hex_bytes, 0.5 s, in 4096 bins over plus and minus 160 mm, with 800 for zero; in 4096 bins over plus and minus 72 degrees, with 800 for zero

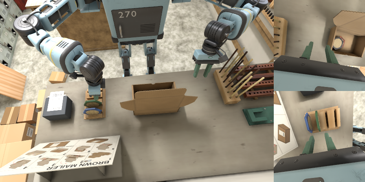R -223 678 344, -19 98 -3, -13 1 99, 34. L 285 644 423, -7 93 -36, -99 -10 -6, 40. Base. Camera 840, -3 89 46, 100 4 0

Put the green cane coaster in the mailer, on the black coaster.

9507FD9677E680B82DB01800800800800800800A25800800800
